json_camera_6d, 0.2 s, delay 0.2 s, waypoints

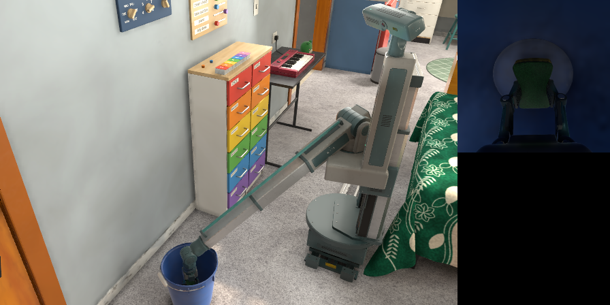R -197 698 2028, 0 84 54, 95 -17 26, 45. Base. Camera 1740, 0 -85 -53
{"arm": {"position": [-0.197, 0.698, 2.028], "rotation": [-0.312, -0.508, 0.803, 0.950, -0.169, 0.262], "gripper": 0.045}, "base": [0.000, 0.000, 0.000]}

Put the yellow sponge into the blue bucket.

{"arm": {"position": [-0.197, 0.726, 2.046], "rotation": [-0.314, -0.509, 0.802, 0.949, -0.166, 0.267], "gripper": 0.043}, "base": [0.000, 0.000, -0.001]}
